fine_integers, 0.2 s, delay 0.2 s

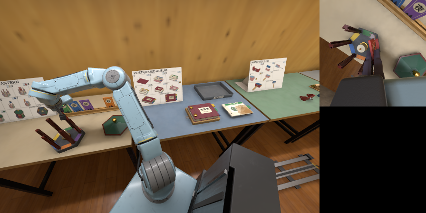R 706 34 216, 43 -1 -90, -2 -100 1, 3. Camera -18 114 680, 37 -62 -69, -86 -52 0
70592,3375,21552,30548,-232,6864,276

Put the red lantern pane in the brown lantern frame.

70589,3347,15124,30566,-247,6857,0
